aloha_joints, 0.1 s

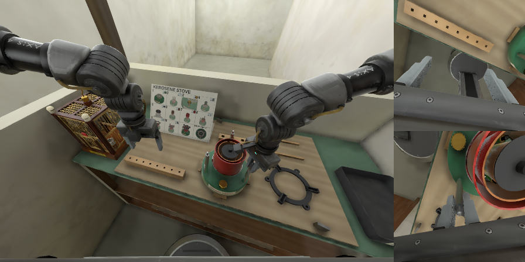R joints 118 29 -120 137 -62 7 -99, 385 -208 201, 0 1 -100, 93 37 0, 15. L joints 123 27 -115 124 -67 20 -1, 440 190 260, 0 0 -100, -8 -100 0, 97. Torso joints 754. Base. Head 0 45. Camera 131 0 652, 71 0 -71, 0 -100 0
[2.144, 0.477, -2.002, 2.158, -1.163, 0.340, -0.013, 0.88, 2.068, 0.513, -2.089, 2.383, -1.079, 0.119, -1.734, 0.14, 0.754, 0.000, 0.000, 0.000, -0.002, 0.789]

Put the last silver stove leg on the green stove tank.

[2.143, 0.476, -2.002, 2.158, -1.163, 0.340, -0.012, 0.88, 2.068, 0.511, -2.100, 2.388, -1.071, 0.105, -1.183, 0.00, 0.754, 0.000, 0.000, 0.000, -0.002, 0.789]
